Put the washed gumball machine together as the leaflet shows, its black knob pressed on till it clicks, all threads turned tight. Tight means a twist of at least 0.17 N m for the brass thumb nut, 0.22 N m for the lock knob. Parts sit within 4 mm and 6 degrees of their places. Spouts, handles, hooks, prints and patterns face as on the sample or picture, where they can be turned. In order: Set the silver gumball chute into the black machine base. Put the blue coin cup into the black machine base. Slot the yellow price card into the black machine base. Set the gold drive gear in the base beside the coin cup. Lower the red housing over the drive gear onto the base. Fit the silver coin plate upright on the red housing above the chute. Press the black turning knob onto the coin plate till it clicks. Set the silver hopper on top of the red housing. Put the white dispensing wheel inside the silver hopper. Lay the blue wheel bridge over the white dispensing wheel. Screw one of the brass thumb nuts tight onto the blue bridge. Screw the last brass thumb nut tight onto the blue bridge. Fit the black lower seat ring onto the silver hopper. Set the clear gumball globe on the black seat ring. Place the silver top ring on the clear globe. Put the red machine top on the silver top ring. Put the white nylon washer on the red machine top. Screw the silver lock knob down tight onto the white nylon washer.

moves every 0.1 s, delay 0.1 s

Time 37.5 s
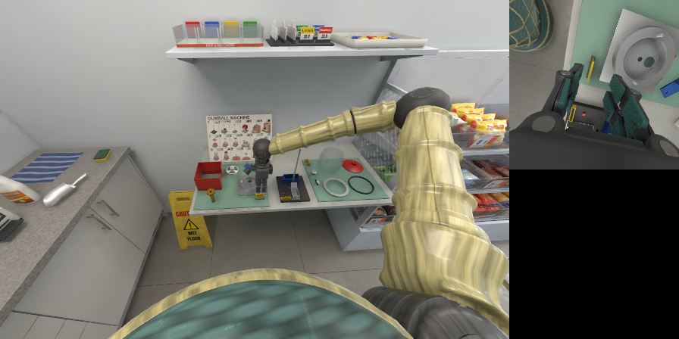C544 R506666391499600501493499600044e612553363 E486544

R496510497499500500500e496509504
R499506500
hold
hold
hold
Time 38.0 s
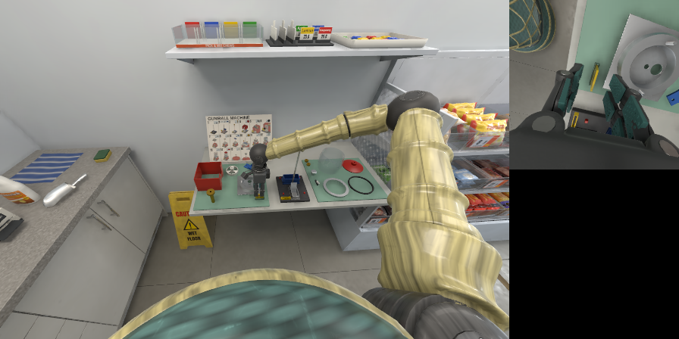C544 R504670389500600500494500600044e608556365 E486544

hold
R500509501500499500474
R500519502
R500524501
R500523500
R500517500
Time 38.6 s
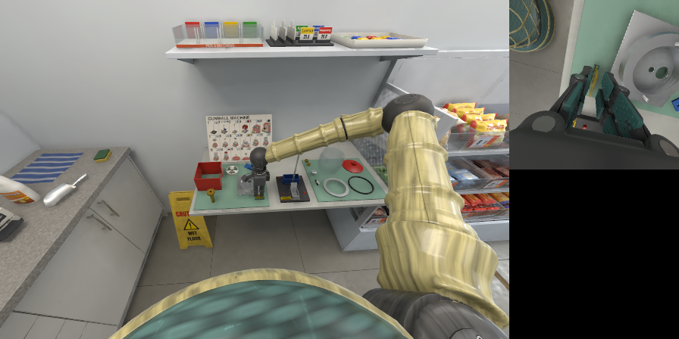C544 R504677389500600500493500600018e607559366 E486544

R500511500
R500505499
hold
hold
R499500500501500500482
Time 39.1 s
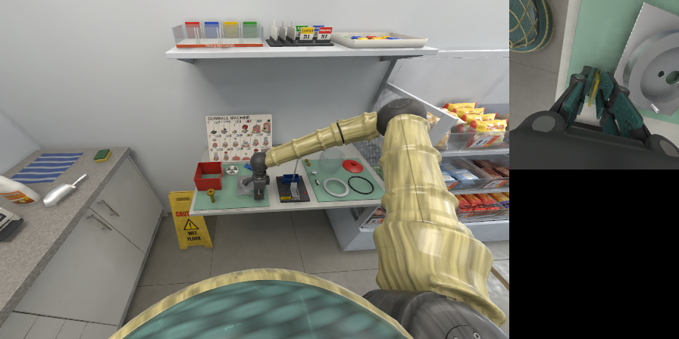C544 R505682389500600500493500600018e606562367 E486544

R499500500
hold
hold
hold
hold
R500491500
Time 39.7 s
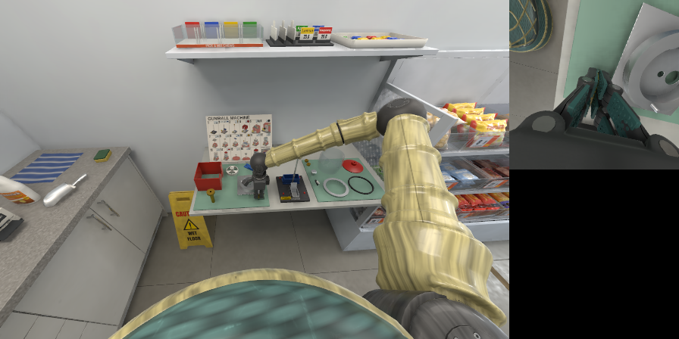C544 R504682389500600501493499600003e605561367 E486544

R500482500
R503479499
R508483499
R520489499
R534494498e533500482
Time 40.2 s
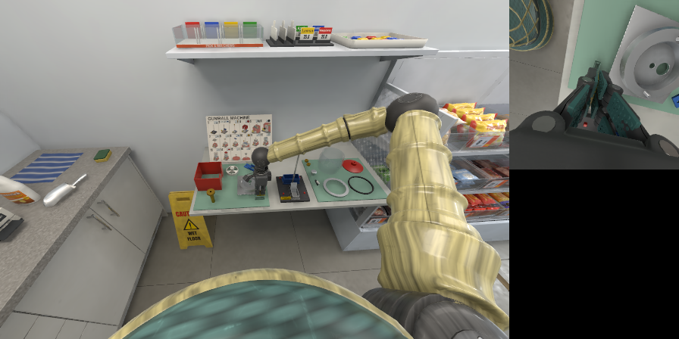C544 R507674389500600501493499600003e609557365 E486544

R548496498e543503475
R555496497e549502469
R552495497500501500500e546501468
R543494497e536502472
R529496498
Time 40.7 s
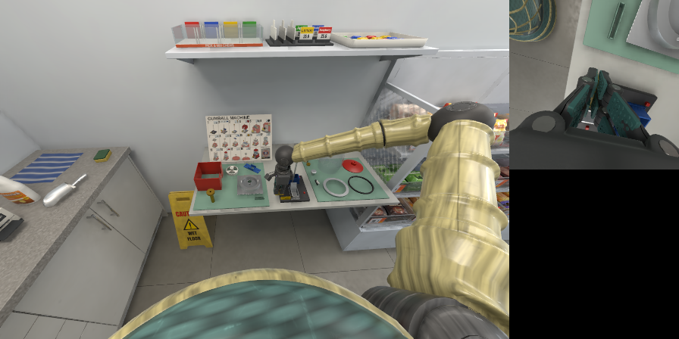C544 R532672388499600501493499600003e631558351 E486544

R517500500
R508505500
R502507500
R500505500
hold
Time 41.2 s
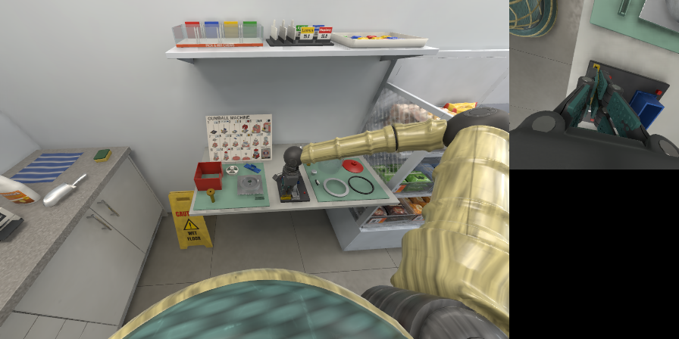C544 R540673388499600501493499600003e638559345 E486544

hold
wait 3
R498499499
hold
hold
R499500500
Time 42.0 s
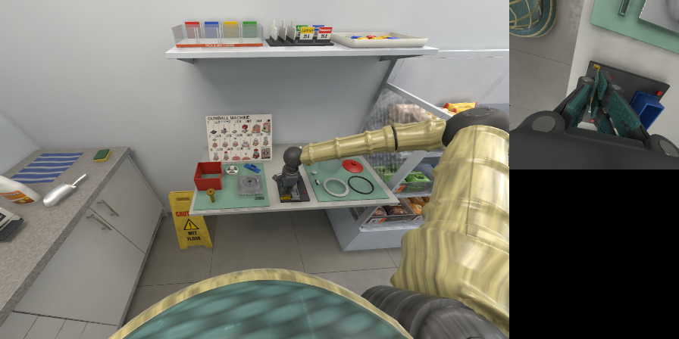C544 R539673388499600501494499600003e638559346 E486544

hold
R499501500
R499505500
R500509500
R500511500
R500510500
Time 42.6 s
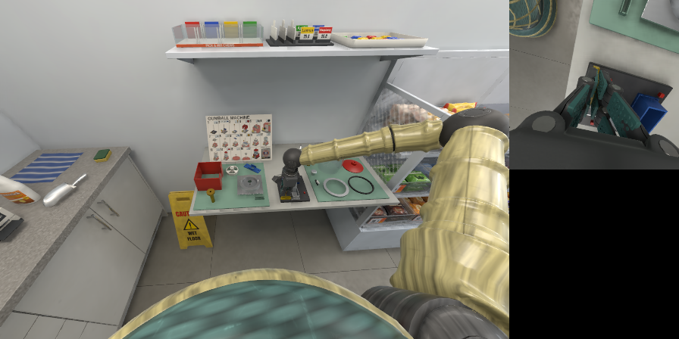C544 R539676388499600501494499600003e637559347 E486544

R499509500
R499507500
R500504500
R500501500
hold
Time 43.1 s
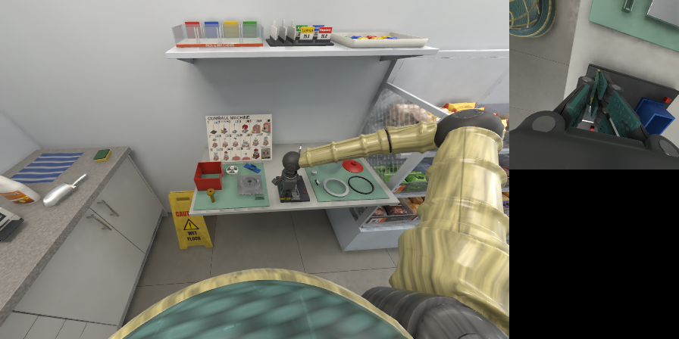C544 R539679388499600501494499600003e636561348 E486544

hold
R499500500500500500510
R499499500500500500506
hold
hold
R500495499
